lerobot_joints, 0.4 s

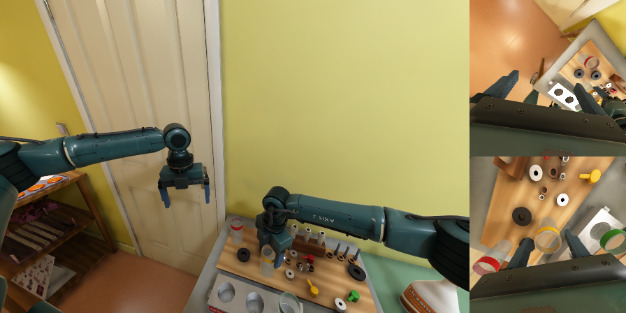R joints 85 8 -100 81 -94 79 -60, 458 23 101, 0 0 -100, -71 -70 0, 65. L joints 110 60 -103 107 100 -91 73, 437 286 257, 1 0 -100, 46 -89 1, 110. Torso joints 329. Base. Camera 117 28 587, 86 28 -42, 31 -95 0
{"right_j1.pos": 84.6, "right_j2.pos": 8.3, "right_j3.pos": -99.7, "right_j4.pos": 81.4, "right_j5.pos": -93.7, "right_j6.pos": 79.0, "right_j7.pos": -60.4, "right_grip.pos": 59, "left_j1.pos": 109.9, "left_j2.pos": 60.2, "left_j3.pos": -103.0, "left_j4.pos": 107.2, "left_j5.pos": 100.2, "left_j6.pos": -90.7, "left_j7.pos": 73.2, "left_grip.pos": 100, "t1.pos": 329.0, "forward.pos": 0.0, "left.pos": 0.0, "turn_left.pos": 0.0}

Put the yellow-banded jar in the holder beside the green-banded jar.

{"right_j1.pos": 83.6, "right_j2.pos": 8.0, "right_j3.pos": -100.3, "right_j4.pos": 80.8, "right_j5.pos": -94.4, "right_j6.pos": 78.1, "right_j7.pos": -60.7, "right_grip.pos": 39, "left_j1.pos": 104.8, "left_j2.pos": 74.4, "left_j3.pos": -104.2, "left_j4.pos": 110.4, "left_j5.pos": 93.2, "left_j6.pos": -88.4, "left_j7.pos": 36.5, "left_grip.pos": 100, "t1.pos": 329.1, "forward.pos": -0.2, "left.pos": 0.0, "turn_left.pos": 0.0}
